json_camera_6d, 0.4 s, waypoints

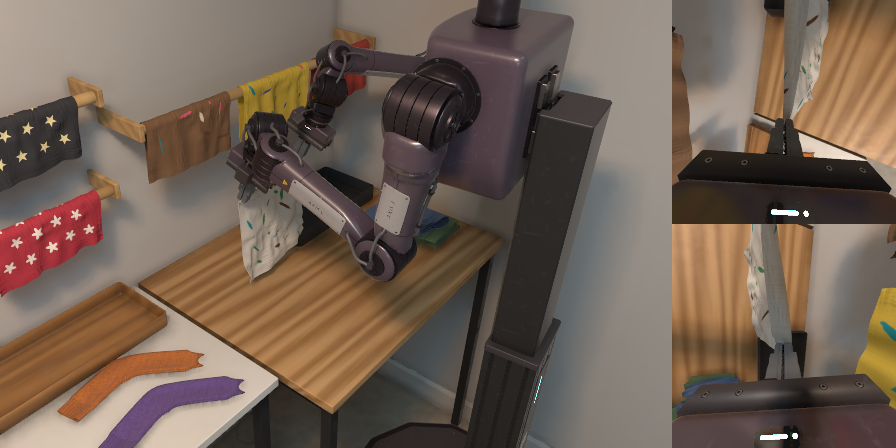R -99 -164 1580, -41 69 59, -79 -60 16, 1. L -206 -64 1422, -33 61 72, 78 61 -15, 2. Base. Camera 1822, 3 -84 -54
{"right": {"position": [-0.099, -0.164, 1.580], "rotation": [-0.463, 0.400, -0.791, -0.785, -0.599, 0.156], "gripper": 0.001}, "left": {"position": [-0.206, -0.064, 1.422], "rotation": [0.530, -0.514, 0.674, 0.781, 0.605, -0.153], "gripper": 0.002}, "base": [0.000, 0.000, 0.000]}

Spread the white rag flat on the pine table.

{"right": {"position": [-0.099, -0.164, 1.580], "rotation": [-0.463, 0.401, -0.790, -0.785, -0.600, 0.156], "gripper": 0.000}, "left": {"position": [-0.206, -0.063, 1.422], "rotation": [0.530, -0.513, 0.675, 0.781, 0.606, -0.152], "gripper": 0.000}, "base": [0.000, 0.000, 0.001]}
